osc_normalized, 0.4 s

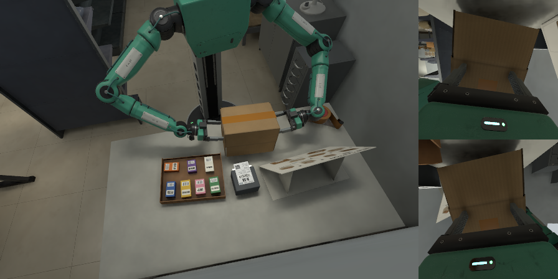R 482 -132 142, 26 94 -22, -96 24 -13, 100. L 553 154 141, -21 -95 -23, 96 -24 13, 100. Base. Camera 1055 -326 1066, -50 11 -86, 33 94 -7

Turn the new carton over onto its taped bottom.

[0.009, -0.003, 0.106, -0.101, -0.450, -0.004, -0.82, -0.004, 0.003, 0.104, -0.107, -0.452, 0.011, -0.82, 0.000, 0.000, 0.000]
